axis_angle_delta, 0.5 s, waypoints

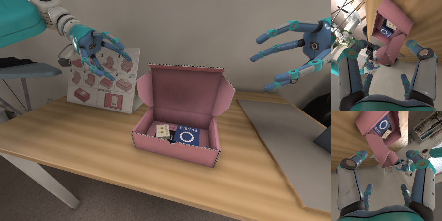R 469 -167 992, 9 85 -52, -10 53 84, 108, tips 0 -61 123, 60 0 124, 0 60 123, -61 0 123. L 485 225 979, -8 -79 -61, 25 57 -78, 108, tips 0 61 123, 61 0 123, 0 -60 123, -60 0 123. Base. Head 10 33. Camera 165 15 1045, 82 14 -55, 17 -99 0

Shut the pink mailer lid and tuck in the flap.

right position: 0.4 3.6 -2.0; rotation: 0.10 0.99 -0.14 3.8; gripper: 10.7; thumb: 0.0 0.0 0.0; index: 0.0 0.0 0.0; middle: 0.0 0.0 0.0; ring: 0.0 0.0 0.0
left position: 1.7 -3.8 0.0; rotation: -0.62 0.77 0.14 8.1; gripper: 10.8; thumb: 0.0 0.0 0.1; index: 0.0 0.0 0.0; middle: 0.0 0.0 0.0; ring: 0.0 0.0 0.0
base: 0.0 0.0 0.0
head: -0.5 0.0
